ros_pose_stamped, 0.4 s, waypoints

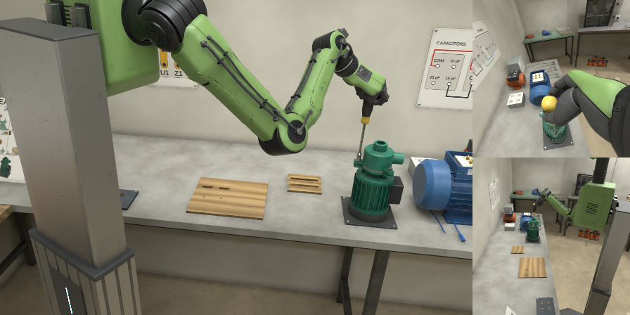R 604 -399 385, 60 13 -79, 10 -99 -9, 23, tips 14 28 124, 24 65 125, 7 67 124, -10 43 56. Base. Camera -530 -760 767, 72 52 -46, 60 -80 2
pose: {position: {x: 0.6038, y: -0.3987, z: 0.3851}, orientation: {x: -0.945, y: -0.031, z: -0.321, w: 0.058}}
gripper: {position: 0.0233}
thumb: {thumb_x: 0.0145, thumb_y: 0.0279, thumb_z: 0.1242}
index: {index_x: 0.0238, index_y: 0.0653, index_z: 0.1253}
middle: {middle_x: 0.0065, middle_y: 0.0672, middle_z: 0.1243}
ring: {ring_x: -0.0100, ring_y: 0.0428, ring_z: 0.0561}
base: {forward: 0.0000, left: 0.0000, turn_left: 0.000}

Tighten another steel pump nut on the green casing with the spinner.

pose: {position: {x: 0.6061, y: -0.3963, z: 0.3836}, orientation: {x: -0.969, y: -0.060, z: -0.229, w: 0.069}}
gripper: {position: 0.0312}
thumb: {thumb_x: 0.0144, thumb_y: 0.0232, thumb_z: 0.1247}
index: {index_x: 0.0240, index_y: 0.0698, index_z: 0.1255}
middle: {middle_x: 0.0066, middle_y: 0.0717, middle_z: 0.1244}
ring: {ring_x: -0.0100, ring_y: 0.0420, ring_z: 0.0566}
